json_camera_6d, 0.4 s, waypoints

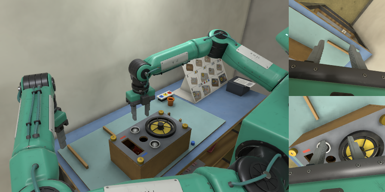R -15 81 910, 0 86 51, 86 -26 44, 49. L -296 151 709, 0 86 52, -92 -20 33, 56. Base. Camera 716, 0 -86 -51
{"right": {"position": [-0.015, 0.081, 0.910], "rotation": [-0.508, -0.443, 0.739, 0.861, -0.260, 0.436], "gripper": 0.049}, "left": {"position": [-0.296, 0.151, 0.709], "rotation": [-0.387, 0.479, -0.788, -0.922, -0.197, 0.333], "gripper": 0.056}, "base": [0.000, 0.000, 0.000]}

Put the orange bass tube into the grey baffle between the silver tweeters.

{"right": {"position": [0.050, 0.030, 1.030], "rotation": [-0.775, -0.322, 0.545, 0.632, -0.393, 0.667], "gripper": 0.061}, "left": {"position": [-0.296, 0.151, 0.709], "rotation": [-0.387, 0.480, -0.788, -0.922, -0.197, 0.333], "gripper": 0.056}, "base": [0.000, 0.000, 0.000]}
